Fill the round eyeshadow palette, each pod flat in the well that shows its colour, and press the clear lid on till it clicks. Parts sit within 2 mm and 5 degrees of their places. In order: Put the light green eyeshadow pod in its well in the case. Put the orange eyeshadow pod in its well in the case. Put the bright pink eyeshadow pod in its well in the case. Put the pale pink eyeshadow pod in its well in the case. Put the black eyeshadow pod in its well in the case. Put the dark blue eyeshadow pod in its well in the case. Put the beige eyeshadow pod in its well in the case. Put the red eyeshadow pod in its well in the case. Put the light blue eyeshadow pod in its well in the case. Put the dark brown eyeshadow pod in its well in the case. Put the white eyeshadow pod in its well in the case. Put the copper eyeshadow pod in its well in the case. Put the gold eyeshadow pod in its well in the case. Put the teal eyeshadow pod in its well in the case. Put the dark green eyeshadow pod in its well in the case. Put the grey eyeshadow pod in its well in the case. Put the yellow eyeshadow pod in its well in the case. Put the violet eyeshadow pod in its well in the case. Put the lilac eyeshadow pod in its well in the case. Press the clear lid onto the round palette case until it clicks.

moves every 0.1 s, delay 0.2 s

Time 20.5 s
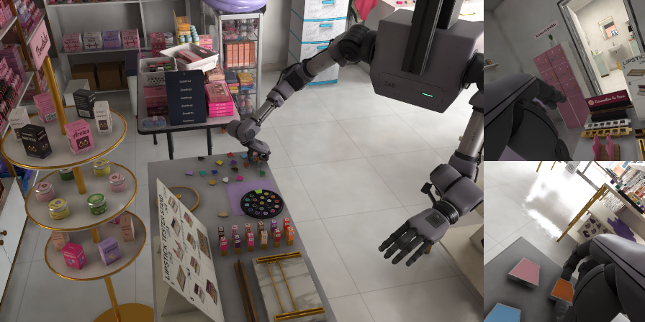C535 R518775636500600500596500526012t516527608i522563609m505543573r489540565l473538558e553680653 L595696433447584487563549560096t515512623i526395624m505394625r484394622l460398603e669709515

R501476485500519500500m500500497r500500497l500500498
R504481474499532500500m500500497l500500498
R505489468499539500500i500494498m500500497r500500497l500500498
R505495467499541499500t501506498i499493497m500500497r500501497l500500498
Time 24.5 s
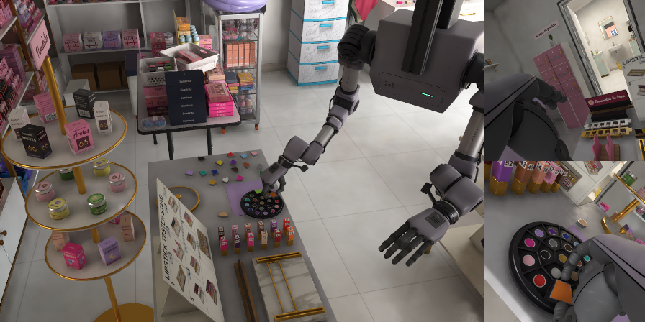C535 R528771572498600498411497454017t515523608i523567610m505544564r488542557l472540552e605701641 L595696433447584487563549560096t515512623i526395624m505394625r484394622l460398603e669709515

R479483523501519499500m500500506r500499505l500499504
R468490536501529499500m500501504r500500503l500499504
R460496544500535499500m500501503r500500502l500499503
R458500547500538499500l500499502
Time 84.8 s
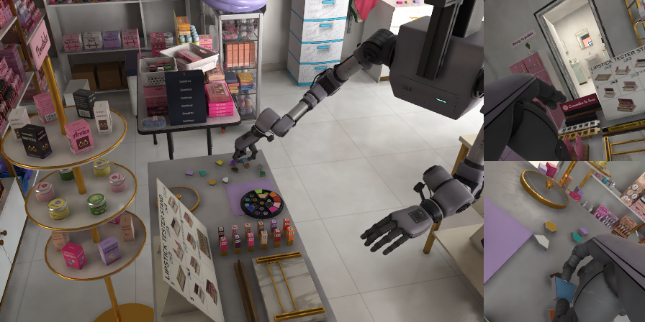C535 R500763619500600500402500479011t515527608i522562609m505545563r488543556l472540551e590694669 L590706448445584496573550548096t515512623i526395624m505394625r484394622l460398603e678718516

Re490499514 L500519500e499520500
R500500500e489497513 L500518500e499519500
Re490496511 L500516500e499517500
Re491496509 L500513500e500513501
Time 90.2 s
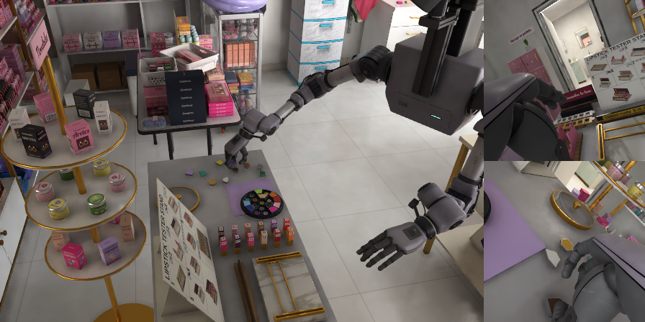C535 R490766618500600500418500443018t516524608i523570610m505543574r489540566l473538559e577693673 L590719449445584496573549548096t515512623i526395624m505394625r484394622l460398603e678731515

R499505503500499500500
hold
hold
hold
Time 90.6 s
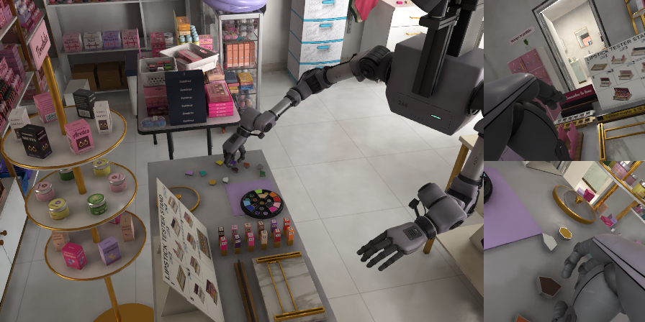C535 R490769621500600500420500440018t516524608i523570610m505543574r489540566l473538559e576693673 L590719448445584496573549548096t515512623i526395624m505394625r484394622l460398603e678731516

R500500500
hold
R500503497
R501508490
R500511487
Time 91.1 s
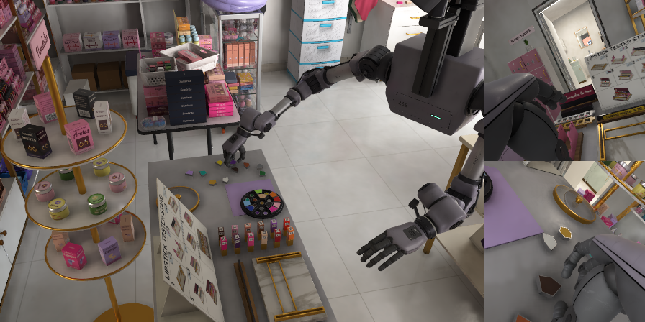C535 R489769621500600500420500440018t516524608i523570610m505543574r489540566l473538559e577694672 L590719449445584496573549548096t515512623i526395624m505394625r484394622l460398603e678731516

R498510489500500499500
R497508494
R497505496
R498505498t500503500i500496500
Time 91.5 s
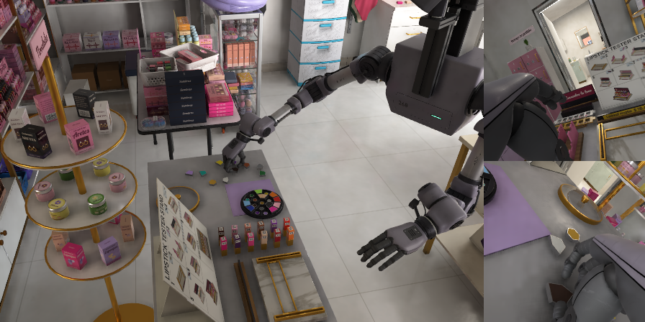C535 R489773616501600500420500440018t516524608i523570610m505543574r489540566l473538559e578702666 L590719448446584496573550548096t515512623i526395624m505394625r484394622l460398603e678731516

Rt500504500i500495500
R499501500i500495500
Ri500495500
R500501500t500502500i500495500
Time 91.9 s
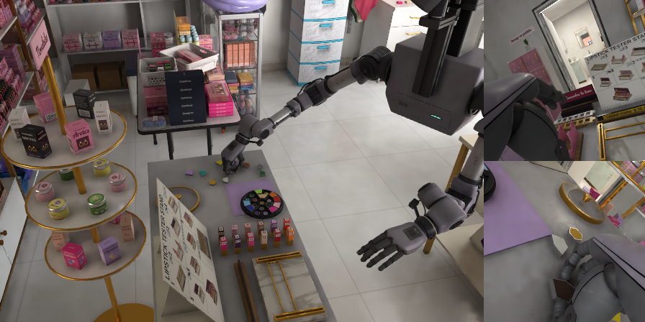C535 R488774616501600500420501440013t516527608i523565610m505543574r489540566l473538559e578704664 L590719448445584496573549548096t515512623i526395624m505394625r484394622l460398603e678731516

Rt500499500i500498499
Rt500502499i500497498m500500498r500500498l500500498
R501494500t501504498i500496497m500500497r500500497
R501484499m500500497l500500497
R503477490499502501500t501506498i500494498m500500497r500500497
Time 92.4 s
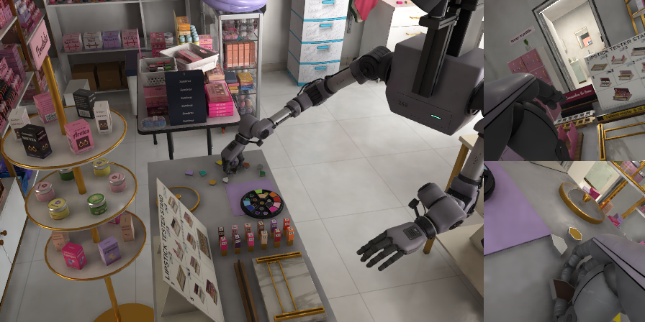C535 R489774616501600500420501440011t516527608i522563609m505544572r489540564l473538558e578703665 L590719448445584496573549548096t515512623i526395624m505394625r484394622l460398603e678731516

R509477476499505502500m500500497r500500497l500500498
R515484462499507503500m500500497l500500498
R519493452498508504500m500500497r500500497l500500498
R520498448497509504500m500500497l500500498
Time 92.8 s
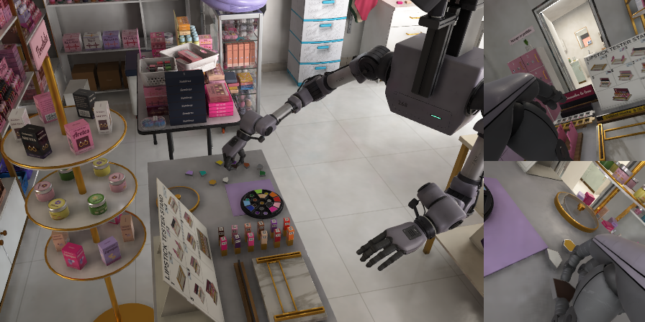C535 R491765609498600499417498444011t516527608i522563609m505544569r489540561l473538556e580703666 L590719449445584496573549548096t515512623i526395624m505394625r484394622l460398603e678731516

R520500446497510504500m500500497r500501497l500501498
R520500445497510504500
R520500446497510504500m500501497r500501498l500501498
R521501447497510504500
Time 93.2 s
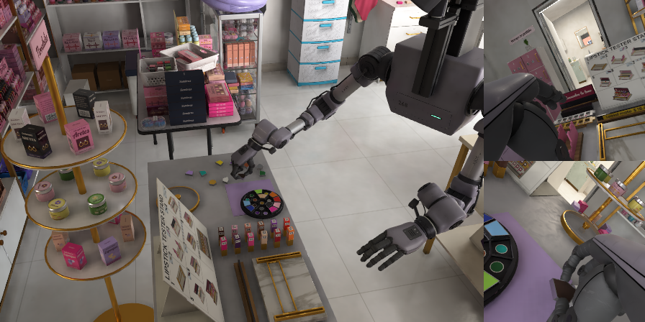C535 R499764587492600496410491457010t516528608i522563610m505544565r488541558l473538553e592723646 L590719448446584496573549548096t515512623i526395624m505394625r484394622l460398603e678731516

R520502450498509503500
R515504460498508503500r500501499l500501499
R510507473499505502500
R506507485499503501500
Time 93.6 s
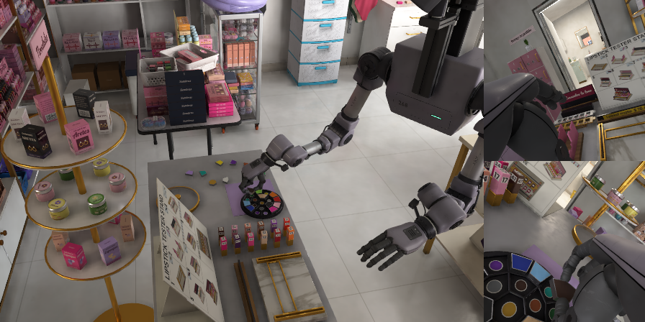C535 R508765565486599493406485470011t516528608i522563610m505545563r488541557l473539552e605733619 L590719448446584496573549548096t515512623i526395624m505394625r484394622l460398603e678731516

R502505494
R500502498
hold
hold
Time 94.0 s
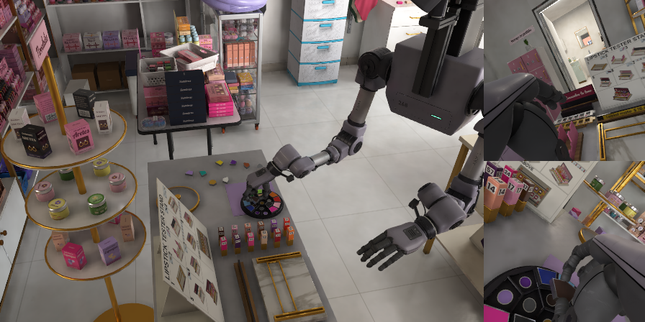C535 R510767559485599493405483474011t516528608i522563610m505545563r488542556l472540551e608733613 L590719448446584496573549548096t515512623i526395624m505394625r484394622l460398603e678731516

hold
R501506501501498502500
R501512501502496503500t500504499i499496498r500501500
R501511501t500501500i500498500r500501500
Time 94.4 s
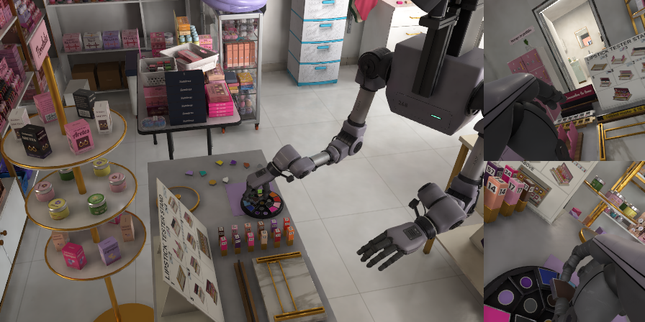C535 R510768559484598493405482473011t516528608i522563610m505545563r488542556l472540551e608733614 L590719448445584496573550548096t515512623i526395624m505394625r484394622l460398603e678731516

R500505500t500499500i500501500r500499500
Rr500499500
Rt500499499i500501499
Rt500499500i500501500
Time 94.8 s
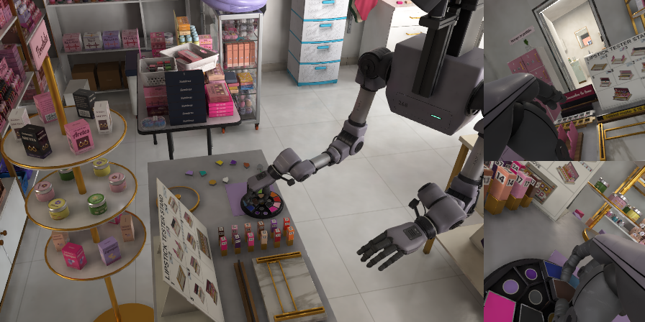C535 R510771559482598494406481471013t515526608i522564610m505545563r488542556l472540551e609733614 L590719448445584496573549548096t515512623i526395624m505394625r484394622l460398603e678731516

Rt500497500i500502500
Ri500502500
Rt500499500i500503500m500499502r500500502l500499502
Rt500501500m500499506r500499505l500499504
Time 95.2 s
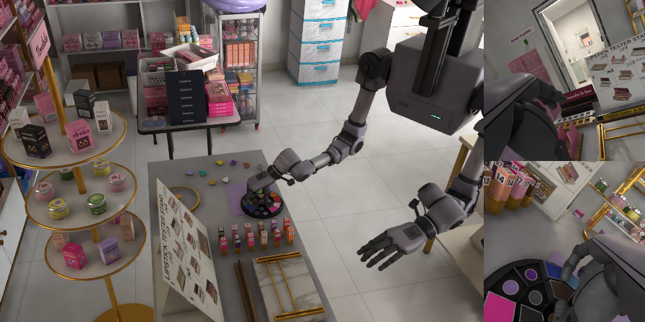C535 R510771559482598494406481471017t515524608i523566610m505545563r488542556l472540551e609733614 L590719448445584496573549548096t515512623i526395624m505394625r484394622l460398603e678731516

R500499501t500500501i500503500m500498507r500498507l500499504
R498491503500501499500m500499507r500498506l500499505
R495482509500503499500m500500505r500499505l500499504
R486483522500507497500m500501504l500499504
